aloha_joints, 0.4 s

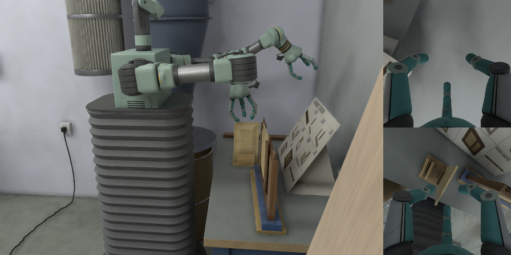R joints 96 6 -91 108 -132 109 -22, 433 55 226, 21 1 -98, -1 -100 -1, 52, tips 0 -35 146, 29 17 146, -29 17 146. L joints 84 36 -55 78 75 -104 -49, 737 334 387, 71 19 -68, 17 89 42, 82, tips 0 49 147, 42 -25 147, -42 -25 147. Torso joints 368. Base. Camera 382 -1265 600, -13 94 -31, 99 13 -2
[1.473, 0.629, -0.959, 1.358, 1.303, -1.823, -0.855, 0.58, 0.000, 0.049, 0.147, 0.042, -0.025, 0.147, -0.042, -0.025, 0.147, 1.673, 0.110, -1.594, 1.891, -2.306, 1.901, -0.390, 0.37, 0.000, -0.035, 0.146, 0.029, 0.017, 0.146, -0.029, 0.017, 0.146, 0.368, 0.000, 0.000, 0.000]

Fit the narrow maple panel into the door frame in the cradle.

[1.473, 0.629, -0.959, 1.358, 1.303, -1.823, -0.855, 0.58, 0.000, 0.049, 0.147, 0.042, -0.025, 0.147, -0.042, -0.025, 0.147, 1.601, 0.092, -1.648, 1.845, -2.352, 1.841, -0.387, 0.41, 0.000, -0.037, 0.146, 0.031, 0.018, 0.146, -0.032, 0.018, 0.146, 0.368, 0.000, 0.000, 0.000]
